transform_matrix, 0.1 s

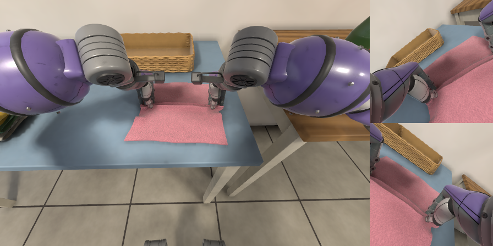R 528 -89 18, 1 0 -100, 100 -1 1, 0, tips 16 36 125, 22 49 125, 2 47 124, -12 47 122. L 528 109 20, 0 0 -100, -100 1 0, 0, tips 18 -38 124, 21 -54 126, 3 -48 126, -12 -47 122. Base. Head 0 52. Camera 205 0 326, 62 0 -79, 0 -100 0
right matrix: 0.010 1.000 0.006 0.528 1.000 -0.010 -0.002 -0.089 -0.001 0.006 -1.000 0.018; gripper: 0.000; thumb: 0.016 0.036 0.125; index: 0.022 0.049 0.125; middle: 0.002 0.047 0.124; ring: -0.012 0.047 0.122
left matrix: -0.006 -1.000 0.002 0.528 -1.000 0.006 -0.002 0.109 0.002 -0.002 -1.000 0.020; gripper: 0.000; thumb: 0.018 -0.038 0.124; index: 0.021 -0.054 0.126; middle: 0.003 -0.048 0.126; ring: -0.012 -0.047 0.122
base: 0.000 0.000 0.000
head: -0.001 0.907

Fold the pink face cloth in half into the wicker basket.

right matrix: 0.010 1.000 0.002 0.528 1.000 -0.010 -0.004 -0.089 -0.004 0.002 -1.000 0.017; thumb: 0.020 0.075 0.106; index: 0.018 0.027 0.114; middle: 0.005 0.039 0.119; ring: -0.012 0.048 0.122
left matrix: -0.005 -1.000 -0.003 0.528 -1.000 0.005 0.000 0.111 0.000 0.003 -1.000 0.018; thumb: 0.020 -0.072 0.107; index: 0.019 -0.030 0.115; middle: 0.006 -0.037 0.119
